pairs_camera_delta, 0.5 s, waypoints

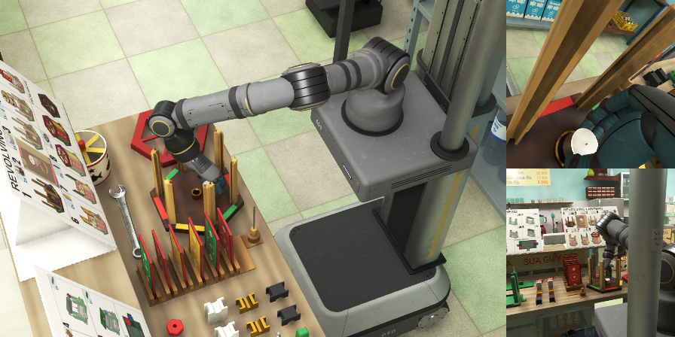R -98 38 1834, 1 49 87, 75 57 -33, 26, tips 13 18 104, 18 57 105, 3 58 105. Base. Camera 1507, 1 -62 -78

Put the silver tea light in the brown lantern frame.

position x=+1 y=+5 z=+6 grip=-14 thumb thumb_x=+0 thumb_y=+8 thumb_z=-1 index index_x=+0 index_y=-5 index_z=-1 middle middle_x=+0 middle_y=-3 middle_z=-1 | base forward=+0 left=+0 turn_left=+0.0
